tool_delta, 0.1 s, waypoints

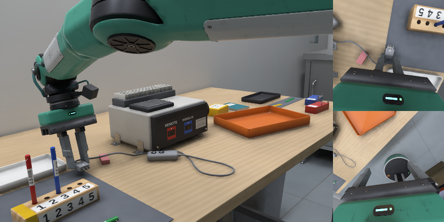R 400 29 772, 0 100 0, 98 0 20, 110. L -207 272 660, 17 97 -17, -70 0 -71, 23. Camera 1103, -1 24 97, 100 4 0

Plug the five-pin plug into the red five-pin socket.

R499501499500500500500 L537480441507501471479
